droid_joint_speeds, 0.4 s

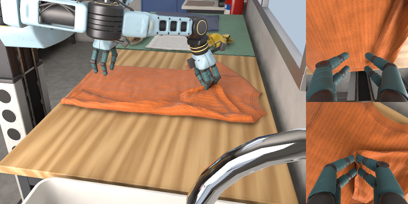R joints 83 4 -98 52 -97 60 -68, 631 16 890, 30 17 -94, 48 -88 0, 0, tips 19 -9 128, 19 5 127, -19 8 129, -19 -7 128. L joints 96 17 -103 126 -84 77 9, 247 5 929, -13 3 -99, -14 -99 -1, 36, tips 18 26 131, 19 -26 131, -19 -26 131, -19 26 131. Torso joints 704. Base. Camera 611 -975 1335, -16 87 -47, 98 18 -1

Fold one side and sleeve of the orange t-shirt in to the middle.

[0.00, 0.00, 0.00, 0.00, 0.00, 0.00, 0.00, 1.00, 0.000, 0.000, 0.000, 0.000, 0.000, 0.000, 0.000, 0.000, 0.000, 0.000, 0.000, 0.000, -0.10, -0.35, -0.05, -0.10, -0.13, -0.07, 0.14, 0.68, 0.000, 0.000, 0.000, 0.000, 0.000, 0.000, 0.000, 0.000, 0.000, 0.000, 0.000, 0.000, 0.000, 0.000, 0.000, 0.000]
